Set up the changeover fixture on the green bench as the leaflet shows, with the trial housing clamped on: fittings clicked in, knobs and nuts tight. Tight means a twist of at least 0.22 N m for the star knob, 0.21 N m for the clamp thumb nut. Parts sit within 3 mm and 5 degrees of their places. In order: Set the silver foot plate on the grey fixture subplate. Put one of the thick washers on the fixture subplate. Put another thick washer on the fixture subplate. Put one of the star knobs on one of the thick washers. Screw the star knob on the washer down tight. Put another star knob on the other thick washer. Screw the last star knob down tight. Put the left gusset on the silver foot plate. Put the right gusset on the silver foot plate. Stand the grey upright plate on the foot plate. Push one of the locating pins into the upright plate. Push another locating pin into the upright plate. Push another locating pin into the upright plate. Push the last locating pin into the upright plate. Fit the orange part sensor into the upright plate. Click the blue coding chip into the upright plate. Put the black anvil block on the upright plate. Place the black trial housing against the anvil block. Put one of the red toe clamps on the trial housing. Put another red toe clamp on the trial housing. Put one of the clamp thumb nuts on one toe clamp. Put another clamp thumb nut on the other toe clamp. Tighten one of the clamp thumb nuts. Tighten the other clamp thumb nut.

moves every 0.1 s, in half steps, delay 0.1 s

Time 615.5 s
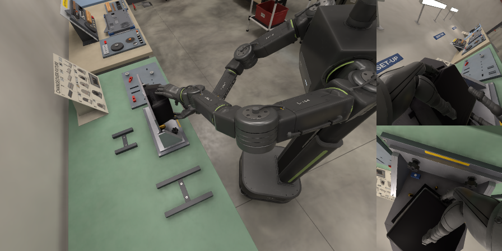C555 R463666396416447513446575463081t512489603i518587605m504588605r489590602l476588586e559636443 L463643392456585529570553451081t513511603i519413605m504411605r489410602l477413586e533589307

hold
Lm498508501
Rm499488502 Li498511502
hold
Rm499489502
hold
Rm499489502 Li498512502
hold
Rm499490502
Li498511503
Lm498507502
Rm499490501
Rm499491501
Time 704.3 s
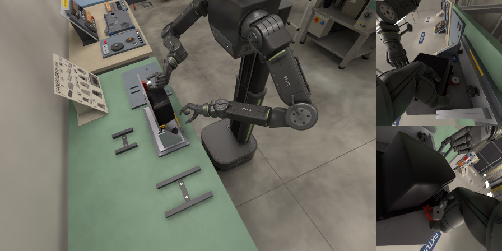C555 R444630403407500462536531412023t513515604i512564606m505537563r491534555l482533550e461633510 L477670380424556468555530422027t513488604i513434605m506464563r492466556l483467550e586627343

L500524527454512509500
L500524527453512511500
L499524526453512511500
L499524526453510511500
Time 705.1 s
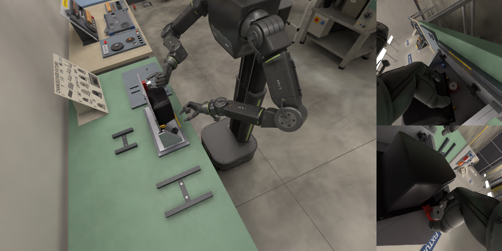C555 R444630403407500462536531412023t513515604i512564606m505537563r491534555l482533550e461633510 L476677388414525456543490410027t513488604i513434605m506464563r492466556l483467550e581635347

L498524523454512509500
L498524523454510509500
L498524523454510509500
L495522521456510510500
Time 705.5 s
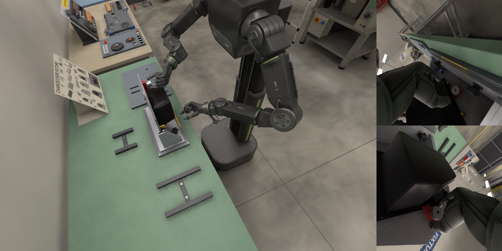C555 R444630403407500462536531412023t513515604i512564606m505537563r491534555l482533550e461633510 L475681392410508457539469413027t513488604i513434605m506464563r492466556l483467550e579639350

L486522517459510510500
L466516503467508508500
L446510489478506504500
L432504479
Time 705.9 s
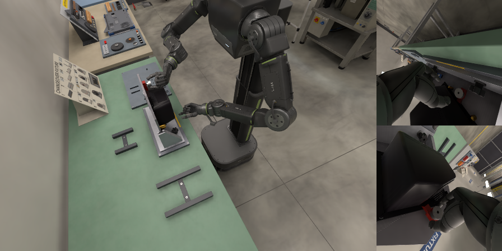C555 R444630403407500462536531412023t513515604i512564606m505537563r491534555l482533550e461633510 L472684394408494461536452420027t513488604i513434605m506464563r492466556l483467550e576643353

L428500473
L433498474e449504496
L445498478500500500500e456502496
L466498486
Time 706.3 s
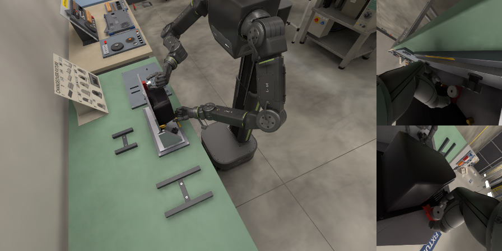C555 R444630403407500462536531412023t513515604i512564606m505537563r491534555l482533550e461633510 L460684389408493463536450421027t513488604i513434605m506464563r492466556l483467550e568645353

L483498493
L496498499
hold
hold
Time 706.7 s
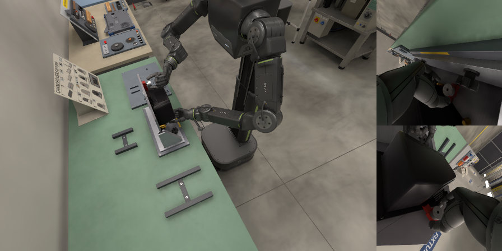C555 R444630403407500462536531412023t513515604i512564606m505537563r491534555l482533550e461634510 L457684388408493463536450421027t513488604i513434605m506464563r492466556l483467550e565645353

hold
hold
hold
hold
R503498500
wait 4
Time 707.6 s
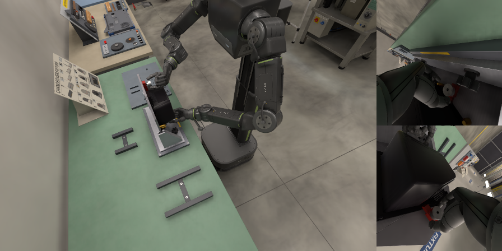C555 R444630403407500462536531412023t513515604i512564606m505537563r491534555l482533550e461634510 L457684388408493463536450421027t513488604i513434605m506464563r492466556l483467550e565645353

R503498500 L489498495t500499500i500501500
R504496498498500499500 L478498489
L472498485
Rt500503500i500496500 L475500487
R500498500t500505500i500494500 L483498493
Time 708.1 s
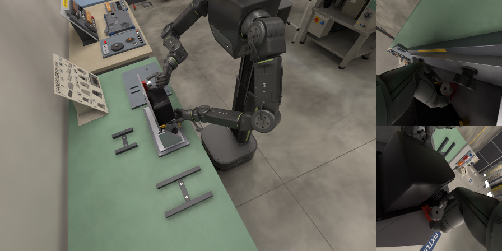C555 R445630402407500462536530412023t513515604i512564606m505537563r491534555l482533550e461634509 L454684386408493462536450421025t513487604i513434605m506464563r492466556l483467550e563645353

Ri500494500 L492500497t500497500i500503500
Rt500504500 Lt500495500i500505500
Rt500502500i501495499 L499498502
Rt501510498i502487497m500500498r500500499l500500499 L499498502t500496500i500505500
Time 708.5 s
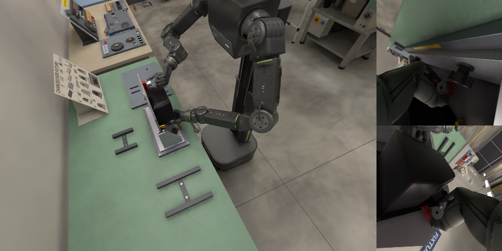C555 R444630402407500462536530412016t513519604i512559606m505537563r491534555l482533550e461634509 L452684385408493462536450421022t513485605i513437605m506464563r492466556l483467550e561645353

Rt501518495i503480493m500500497r500500497l500500498 Lt500496500i500505500
Rt502521493i503478492 Lt500496500i500502500
R500498503t502522493i503477492m500500497l501500498 Lt500498500i500503500r500500499
Rr500500498l501500498 Lt500491498i501511498m500500498r500500498l500500499
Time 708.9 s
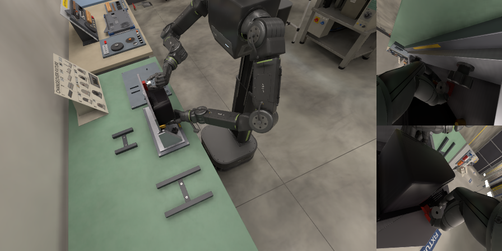C555 R444630402407500462536530412013t512521604i513557605m505537560r491534553l482533548e461634509 L451684385408493463536450421016t513481605i512440605m506464563r492466556l483467550e561645353

Rm500500497r500500498 Lt501483495i503519494m500500497r500500497l500500498
Rt502519494i504479493r500500498l500500498 Lt502480493i504522492
Rt502515496i503483495m500500497r500500498l500500498 Lt502478493i504523492m500500497r500500498l501500498
Rt501511497i502486496r500500498 Lm500500497r500500498l501500498
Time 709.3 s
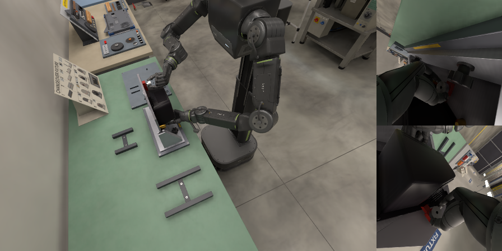C555 R444629402407500462536530412013t513521604i512557605m505537557r492534551l483533546e461634509 L451684385408493463536450421013t513479604i513442605m506464560r492466553l482467548e561645353

Rt501509498i501487497m500500498r500501498l500501498 Lr500500498
Rt500508498i501488497m500500498r500501498e490486500 Lm500500497r500500498l500500498
Rt501510498m500501498e480474501
Rt501511497i502486496r500501499l500501499e473462500 Lm500500497r500500498l500500498
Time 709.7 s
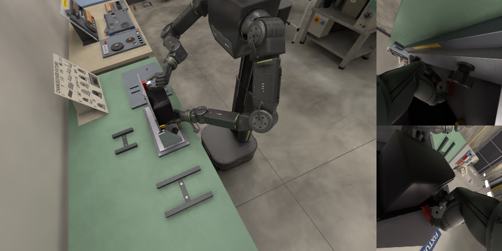C555 R444629402407500462536530412014t513521604i512558606m505537554r492535548l482534544e460633509 L451684385408493463536450421013t512478604i515442605m506464557r492466551l483467546e561645353

R500500503479500492500t501513497i503484496 L499498502479498495500
R500498503445500478500r500501499e536542525 L499496502445494481500
R502498501412500465500t501516495i503481494 L502498501414492466500t504478493m500499499r500499498l500499499
R503498502394498456500t502516496i502483495 L503502500392490455500
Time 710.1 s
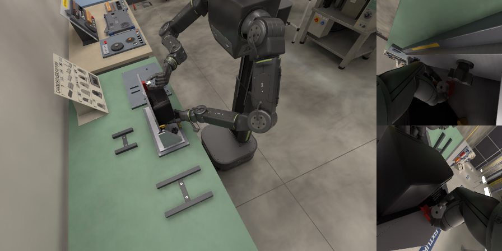C555 R444629402407500463537519409014t513521604i513557606m505538553r492536547l482535543e460632510 L451683385408491462535441427013t513479604i515442605m506464554r492467549l482467545e558643351

R504500505386498456500t502514497i501486496e676642490 L503502500384490449500
R504504505388500457500i501489497e696628463 L504500498385490451500
R504508505402502462500t502512497i501492497 L504500498398492454500
R504510501435500474500t502509498i501495498 L503498500432494469500m500499499r500499499l500499499
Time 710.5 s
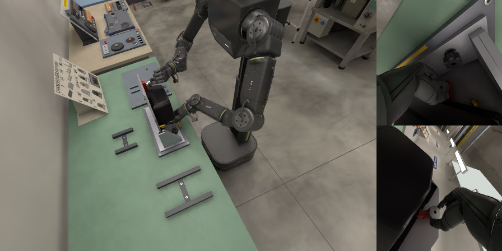C555 R444628402407500462533452418014t513520604i513554605m505538553r492536547l482535543e483653511 L451684386408491462518404479013t514479604i515442605m506463553r492466548l482466544e543639349

R506508499465500487500t502507499i500496499l500500501 L503498500463496483500
R504504498t504509498i501492498m500500501r500500501 Lt504480493i501521493
Rt505515496i502485496m500500502
Rt506520494i504479493m500500501
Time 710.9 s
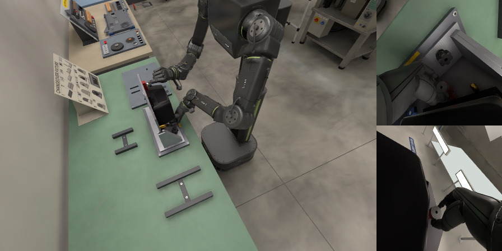C555 R444629403407500463526428436014t511521604i512557605m505538553r492536547l482535543e496659506 L451684386407493463504401509014t514479604i514442605m506462552r492465547l482465543e536640353

Lt503481494i502519494r499499500
Rt506519495i503481494m500500499r500500499 Lt502483495i502518495
Rt506517496i502483495 Lt501485496i502516496
Rt503508498i501492498 Lt500493498i501508498
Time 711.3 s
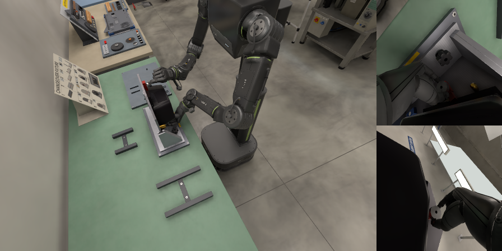C555 R444629403407500463526427436013t511521604i514556605m505538554r492536548l482535543e496659506 L451684385408493463504401510014t515478604i512442605m506462552r491464547l482465543e536640353

R506504499t500500499i501500500m500500501r500500501 L504500501t500500499i501500500r501501500
R506504499521500508500t500499500i500501500m500500501r500500501e494498508 L504500501520502509500t500501500i500499500
R506502499554500521500t500499500i500501500e450478528 L504500501553504523500t500501500i500499500
R506498499582500533500t501498500i500501500 L503498502583506535500t500501500i500498500
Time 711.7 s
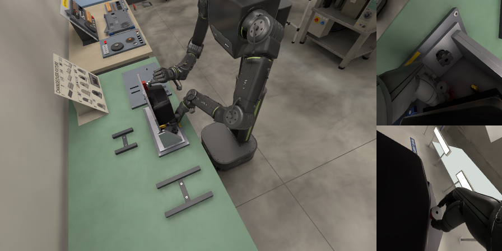C555 R444630402407500463527432432016t510520604i513559606m505538554r492536548l482535544e496659506 L451684385408492462507400504017t514481604i512441605m506462552r492465547l482465543e536640353

R503496500603498541500t501497500i501502500 L502498501605508542500t500502500i500497500
R502500501614498544500 L502498501612510546500
R500506503618498545500t500499500 L502496501614512547500i500499500
R502508504610498542500m500500502r500499501l500500501 L504498501603512541500t500502500m500501504r500501503l500501503e595540528
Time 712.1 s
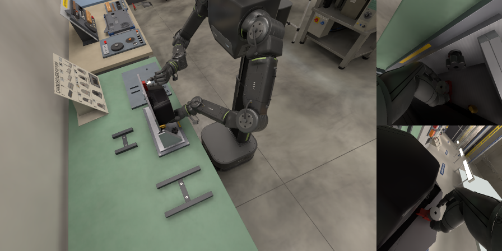C555 R444629402407499463537485408020t511516604i514561606m505538554r492536548l482535544e475647512 L451684385408492461529419449020t514483604i512438605m506462552r492465547l482465543e548639348

R501504506578498528500t501500500i499501500m500499504r500498503 L508502499571510528500t499501500m500501505
Rm500500505r500498503l501498503 L508506499m500500505r499501506l500502505
R500500503m500500505r500499505l500499503 Lm500500505l500500503
Rm500500504 Lm500500505
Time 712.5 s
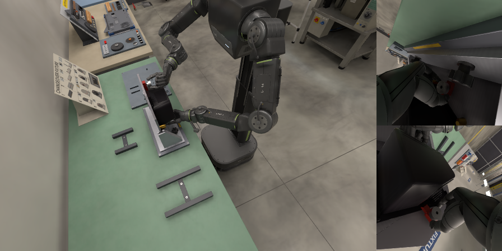C555 R444630402407499462536530412021t512516604i513562606m505537559r492534551l482534546e458630510 L451684385408493462536450422021t513484604i512438605m506463557r492466552l482467547e560645352

Rl501499502 Lm500501504r500500502l500500501
Rt501503501i500496500r500500502l501499503 Lt499497500i500504500r500500502l501501502
R502498501500500500500t501504501i500495500m500500501 Lt499495500i500505500
Rt501505500 Li500505500
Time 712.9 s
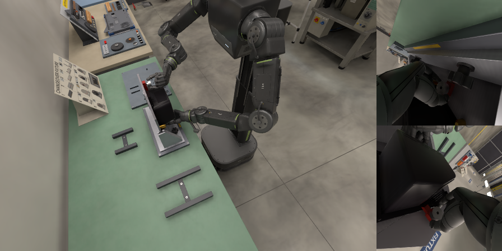C555 R444630402407500462536530412019t512517605i513560606m505537562r492533555l482533549e458630509 L451684385408492462536450421018t513482604i512439605m506464562r492467555l482467549e561645353

Rt501503499i500496499 Lt500499500
Rt501511497i501488497m500500499r500501499l500500499 Lt501491498i502511497m500500499r500499499l500500499
Rt501519495i502480494m500500497r500500497l500500498 Lt502483495i503519494m500500497r500500497l500500498
R503498502492500497500t501521493i503478492 L499498502492500497500t502479493i503521492
R503498502462500485500t502522493i504477492m500500497l501500498 L499496502463496486500t502478493i503522492m500500497l501500498
R502498501428500471500m500500497r500500498l501501498 L500496503429494472500m500500497r500500498l501499498
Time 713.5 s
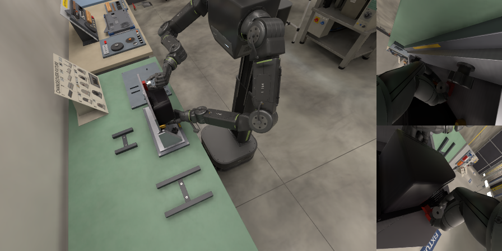C555 R444630402407500462536529412014t513521604i512557605m506537560r492534553l482533548e458630509 L451684385408492462536449422013t513479604i512443605m506464560r492466553l482467548e560645353

R503496502400500461500r500500498 L502500501401492459500t500479493i504521493r500500498
R503496502388500457500i501479492m500500497r500500498l500500498e669638497 L503502500387492452500t498479493m500500497r500500498l500500498
R505498503393500461500t503519494i500483494r500500498l500500498 L504500501390492451500
R504504505405500464500t502517496i500486496m500500498r500500498e691604449 L506500499401492457500m500500497r500500498l500500498
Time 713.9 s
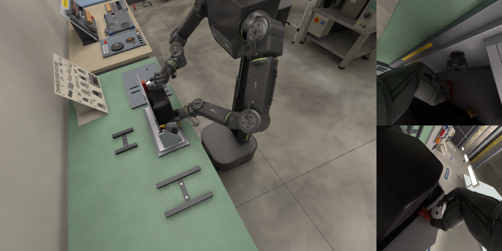C555 R444629402407501462537477410014t512520604i515555605m506537557r492534551l483533546e474647512 L451684386408491462527415455013t515479604i514443605m506464556r492467551l483466546e548639348

R504508505420502468500t500514497i502491498m500500498r500500498l500500498e635562451 L503500500413492463500
R505508503445500478500t499512497i501493498m500500498r500501498l500501499e570528467 L503498500441494476500
R504504501469500488500t501507499i501494499e524510483 L502498501468496487500t502484496i501517495m500499499r500499499
Rt502502500i500496499m500500501r500500501l500500501 L503498502t501495499i500506499m500499500r500499500
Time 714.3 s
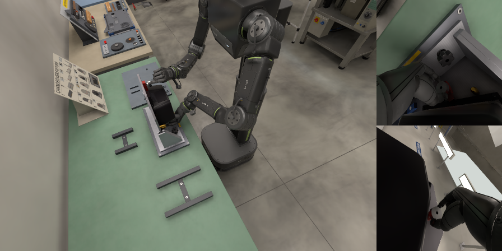C555 R444630402407501463527432432014t511520604i513557606m506537554r492534548l482534544e499660505 L451684385407492463507400504013t511479604i514443605m506464554r492467549l482466544e537639352

R504500501500500500500t503498501i500498500 L503498502500498500500t501501500i500499500m500500501r500500501
R503500502525502510500t503497500i500499499e505500503 L503498502525502510500t501501500i501499500
R503498502548500519500t502497500i500500499e473490520 L503498502548504519500t501502500i501498500
R503494502565500529500t501497500i500501500 L503498502568506529500t500502500i500498500
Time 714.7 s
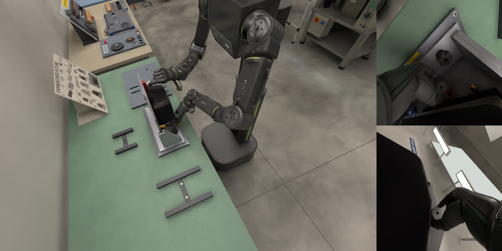C555 R444630402407501463527431433017t513519605i512559606m506537555r492534549l482534545e500660505 L451684385408492462506400506016t511480604i514441605m506463554r492466550l482466544e536640353

R504494501585498536500t500496500i500502500 L502498501586508534500t500502500i500498500
R502498501603498541500i500503500m500500501r500500501l500500501 L502500501603510541500
R499506504614500544500 L502498501611510544500t500502500m500500502r500500501l500500501
R501508506616500543500t500500499m500500502r500500502 L503498502610512546500t501502500i499500500m500500504r500500503l500501502e597536522
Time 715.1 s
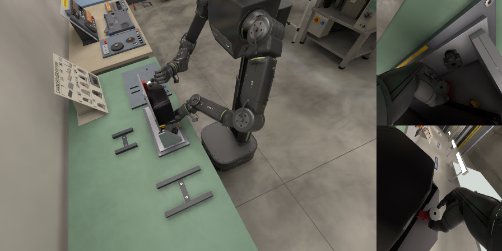C555 R445628402407499463536470412022t513514605i512561605m506537555r492534550l482534545e480651511 L451684385408492462524411462019t512482604i515438605m506463554r492466550l482466544e546639348

R501506506592500533500t500501500m500500504l500500501 L507502500584510533500m500500505r500500503l500501504
R500502503555498519500t499502500m500500505r500500502l500500502 L508506499549508518500i499500500m500500505r500500503
Rm500500504l500500503 Lr500500503l500500503
Rm500500503r499500502 Li499499500m499500503r500500502
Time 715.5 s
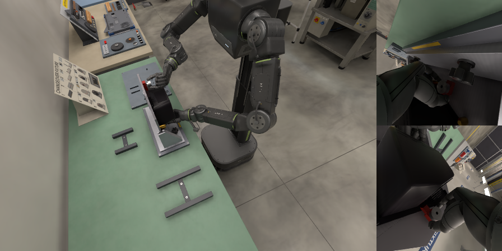C555 R445630402407499463536527411022t513515604i512562605m506537559r492534552l482534546e460632510 L451684385408493462536448423020t512484604i514438605m506464560r492467553l482467548e559644352

hold
R500498503t500501500i500499500r500500503l500499502 Lt500499500i499501500m500500501r500500501l500500501
Rt500505500i500495500 Lt500495500i500505500
Li500505500
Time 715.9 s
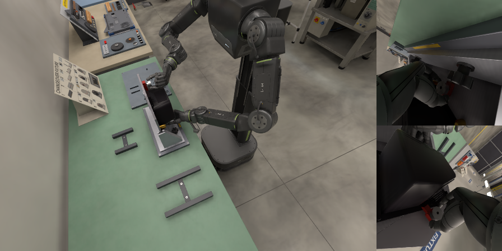C555 R444630402407500462536530412021t512516604i512562605m506537562r492533554l482533549e459631509 L451684385408493462536450421021t513484604i513438605m505464562r492467555l482467549e560644352

Rt500505500i500496500 Lt500496500i500504500
Ri501496499 Li500504499
Rt501511497i502488497m500500498r500500498l501501498 Lt501490498i502512497m500500498r500499498l501500499
Rt502519494i503481494m500500497 Lt502482495i503520494m500500497r500500497l501500498
Rt502521493i503479493r500500497 Lt502479494i503521493
Rt502521493i503478492m500500497l500500498 Lt502478493i503522492m500500497r500500498l501500498
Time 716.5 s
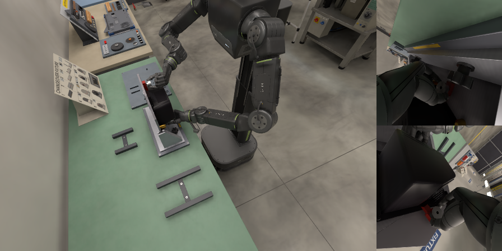C555 R444630402407500462536530412014t513521604i513558605m506537560r492534554l482533549e459631509 L451684385408493462536450421013t513479604i513442605m506464561r492466554l482467549e560644352

R502500501477500491500r500500498l500500498 L500496503476498493500r500500498l500500498
R502500501445500478500m500500497r500500498l500500498 L500496503443494479500m500500497r500500498
R502498501412500465500i502479493r500500498l500500498e599600523 L502498501414492466500r500500498l500500498
R503496502392500458500 L503502500395492455500
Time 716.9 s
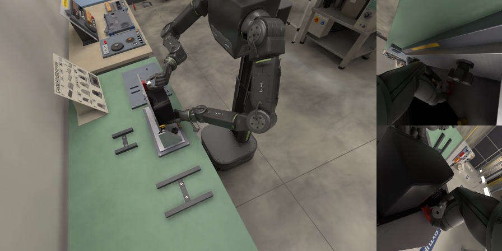C555 R444630402407500462537518409013t512521604i514557605m506537557r492533552l482533547e462635511 L451684385408491462535441428013t515478604i514443605m506463557r492466551l482467546e557642350

R505496503392500458500t504523493m500500498r500500498l500500498 L503502500392492452500t499479493m500500498r500500498l500499498
R507498505405500464500t502521493i503482494m500500498r500500498e710620450 L504500501402492458500
R504504505420502470500t500520494i503485495m500500498l500501498e686584438 L504498501416494463500t499481494i502520494m500500498r500499498
R503508502433502474500t497517496i502489497m500501498r499501499e606542455 L504498501429494469500t500482494i502518494m500499498l500499499
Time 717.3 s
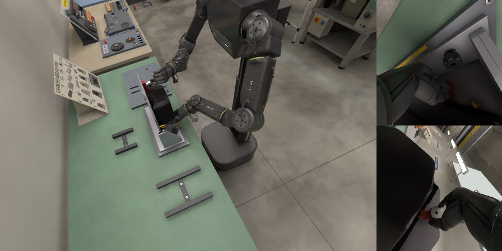C555 R444629402408501462534455417014t516519605i513555605m506537554r492533549l482533544e488655510 L451684385408492463519405476013t514479604i514443605m506463555r492467549l482467544e543638349

R503506502452500481500t497515496i501491497 L502498501449494479500t500483495i502517495
Rt500511498i501491498r500501499 Lt501488497i502513497
R503498502t503503499i501495499m500500501r501500500 L502498504t501495499i501505499
R505498503500500500500t504498501i501498500m500499501 L505498503500500500500t501500500i500499500m500501501l500501501
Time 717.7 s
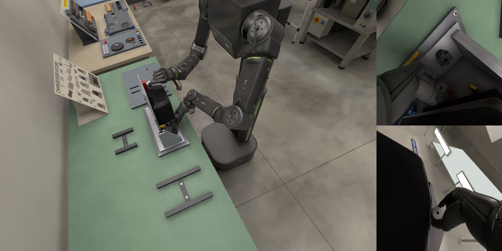C555 R444630402407500462526429435014t510521604i513558605m506538553r492534548l482534543e501660504 L451684385407493463505400508014t513479604i513442605m506462553r492466548l482466543e535639353

R503500502521502508500t503497500i500499500r500499501e509502501 L503498502520502509500t500501500i500499500
R503496502545502520500t502497500i500500499e465488522 L504498501545504520500t500502500i500499500
R504494501564500528500t501497500i500501500e397460545 L503498502566504527500t500502500i500498500
R504494501583498535500t500497500i500502500 L502498501586506534500t500503500i500497500
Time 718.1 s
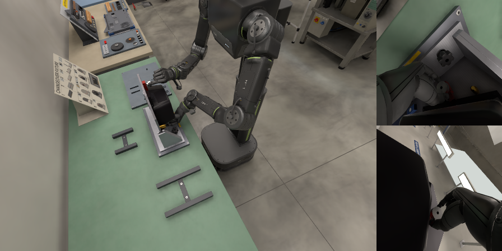C555 R444630402407501463528436429017t514518604i513559605m506537554r492533549l482534543e501660505 L451684385408492462509400499016t513481605i513440606m506463554r492466548l482467544e537639352

R502502501601498540500t500498500i500502500 L499500502601508540500i500497500
R499506504614500544500 L499498502610510546500t500502500i500499500m500500502r500500502l500500501
R499508504616500543500t500499500m500500501l500499501 L503496502611512547500m500500505r500502503l500500502e596532517
R501506506595500536500t499500500i500501500m500500504r500500502l500499503 L507500500588512535500m500500505r500501505l500500502
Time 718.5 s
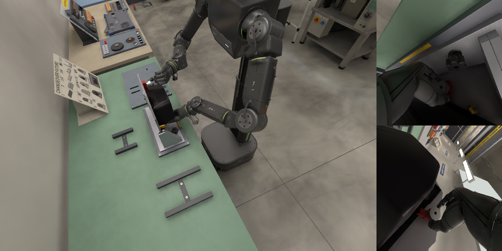C555 R444629402407499463537486408021t514515604i513560605m506537554r492533549l482534543e473645512 L450684385408492461529419449021t513484605i513437606m506464554r492466549l482467544e549639348

R500502503559498520500t499501500m500500505r500501504 Lt499500500m500500505
Ri500501500m500500505l500499505 L506506499521506508500m500500504r499499504l501501504
Rm500500505r500500502
Rr499500502 Ll501501502
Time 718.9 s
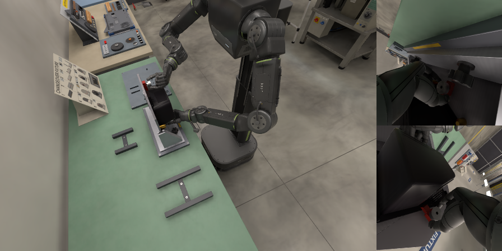C555 R444630402407499462536530412021t513515604i513561605m506537558r492534552l482533547e459631509 L451684385408493462536449422021t513484605i513437606m506464561r492467554l482467547e559644352

Ri500501500r499500503l500500502 Lt500499500i500501500r500500501l500500501
Rt500505500i500496500 Lt500495500i499506500
Ri500496500
Rt500505500 Lt500498500i500502500
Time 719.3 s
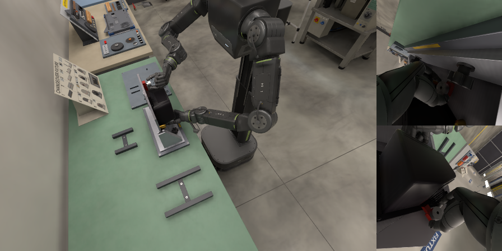C555 R444630402407500462536530412020t513516604i513561605m506537562r491534555l482533550e459631509 L451684385408492463536450421019t513483605i513439606m506464562r492466556l482468550e560644352

Lt501492498i502508498m500500499r500500499l500500499
Rt500511498i501490498m500500499r500500498l501500498 Lt502483496i503517495m500500497r500500497l500500498
Rt501519495i502482495m500500497 Lt502477493i503522492l501500498
Rt502521493i503480493r500500497 Lm500500497l501499498
Rt502523493i503478493m500500497l501500498 Li503522492m500500497r500500498l501499498
R503498502479500492500m500500497r500500498 L500496503479498492500t502478493r500500498
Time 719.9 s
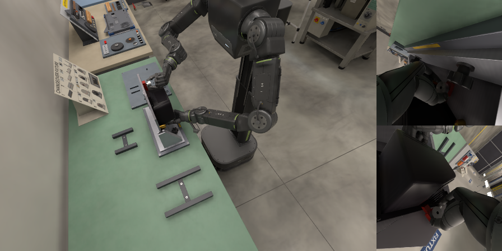C555 R444630402407500462536530412013t513521604i514557605m506537559r491534553l482533548e459631509 L451684385408492463536450421013t512479604i513443605m506464559r492466553l483467547e560644352

R502498501446500479500r500500498l501500498 L500496503448494480500i503521493m500500497r500500498l500500498
R502498501416500467500t502521493i502481493m500500497r500500498l500500498e593596524 L502498501416492467500t502480494i503519494r500500498l500500498
R503496502394500459500t502517495i501485495r500500498 L503500500394492456500t499482495i503518495m500500497r500500498
R505498503391500460500t501513497i500490497m500500498r500500498l500500498 L504500501390492451500t498484495i503516495r500500498l500500498
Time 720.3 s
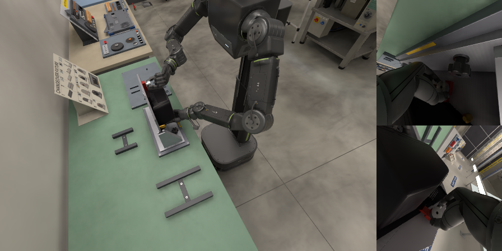C555 R444629402407501463537497407014t513521605i514556605m506537556r491534551l482533546e465638512 L451684385408491462532426441013t515478604i512443605m506464555r492466550l482467545e553641349

R505500503401500464500t500512497i500492498m500500498r500501498e707624453 L504500501399492455500t497486496i502515496m500499498r500499498
R504506505417502468500t498513497r500501498l500501498e682588440 L504500501413492460500t498488497i502513497l500499499
R505508503432500471500m500501498e605542456 L504498501426494467500t498489497i502512497r500499499
R504506501452500481500t500515496i502491498r500501499 L502498501449494479500i502511497r500499499
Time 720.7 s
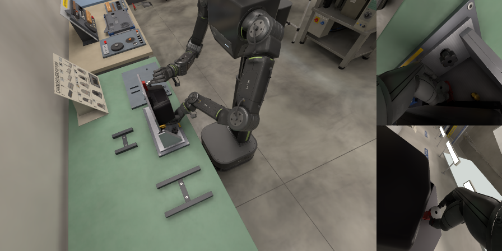C555 R444629402407500463530441425014t512520605i512556605m506537554r492534548l482533544e495658507 L451684385407492463512401492014t513479604i512442605m506463553r492466548l482466543e540638350

Rt503514497i502488497r500501499l500501499 Lt499491498i502510498l500499499
Rt506513497
R503500500496500499500r500501499 Lt500487496i502514496r500499499
L503498502498500499500t500486496i502515496
